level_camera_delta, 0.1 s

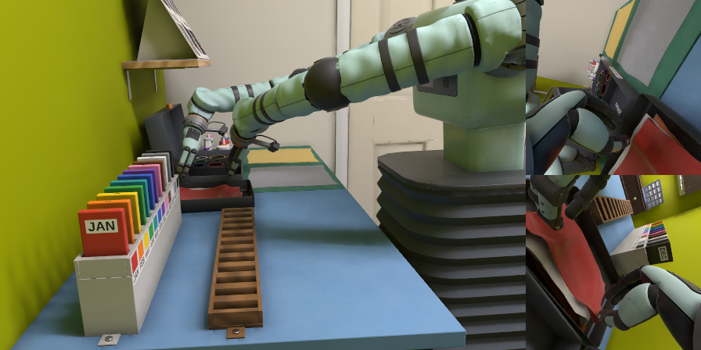R -218 269 1113, -39 92 -2, 5 0 -100, 18, tips 13 24 104, 18 55 105, 4 55 105. L -91 269 1115, -40 91 9, 5 12 -99, 18, tips 13 -24 104, 18 -54 105, 3 -55 106. Base. Camera 345, -1 25 97, 100 3 0

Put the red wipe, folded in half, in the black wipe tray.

R503498499500500500503t500497500i500503500m500503500 L504497497499500499503t500503501i500497500m500497500 B500500500
